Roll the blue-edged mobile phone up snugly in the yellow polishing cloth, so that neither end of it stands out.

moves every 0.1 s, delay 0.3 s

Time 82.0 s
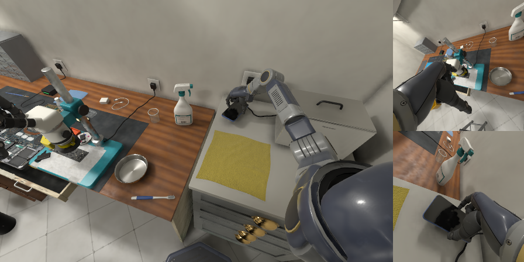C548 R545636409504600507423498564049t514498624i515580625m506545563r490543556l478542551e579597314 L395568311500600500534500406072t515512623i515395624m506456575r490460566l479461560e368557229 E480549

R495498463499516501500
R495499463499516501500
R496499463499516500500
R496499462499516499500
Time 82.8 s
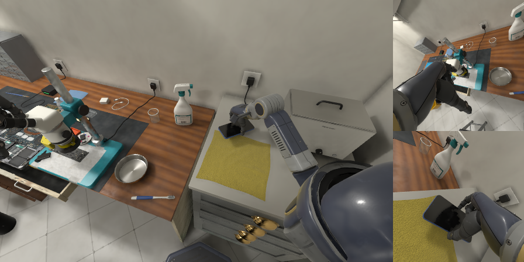C548 R541634375507600505464498593049t514498624i515580625m506545563r490543556l478542551e582617287 L395568311500600500534500406072t515512623i515395624m506456575r490460566l479461560e368558230 E480549

R500500490
R500500496
R500499499499500499500
hold
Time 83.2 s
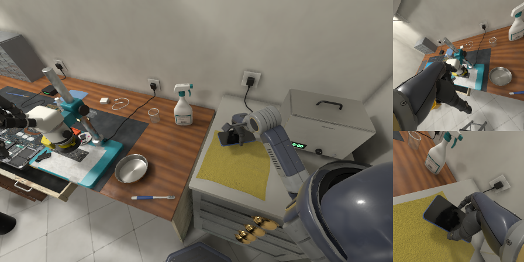C548 R540634364507600504483497598049t514498624i515580625m506545563r490543556l478542551e577623279 L395568311500600500534500406072t515512623i515395624m506456575r490460566l479461560e368558230 E480549

hold
hold
hold
R501500499
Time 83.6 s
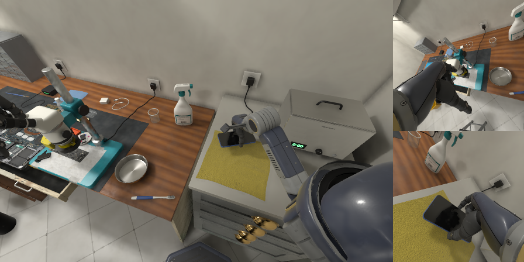C548 R540634363508600503483498599049t514498624i515580625m506545563r490543556l478542551e577623279 L395568311500600500534500406072t515512623i515395624m506456575r490460566l479461560e368558230 E480549

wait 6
R500499499
R499499500 B500500498
R497499500500499500500 B500501496
R496499501 B500501495
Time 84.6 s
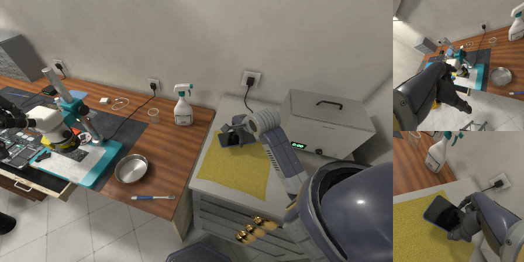C548 R540634363508600503483498599049t514498624i515580625m506545563r490543556l478542551e577623279 L395568311500600500534500406072t515512623i515395624m506456575r490460566l479461560e368558230 E480549

R495499501500499500500 B500501494
R494499502500498500500 B499501493
R494499502 B499501492
R493499502500498501500 B499501490
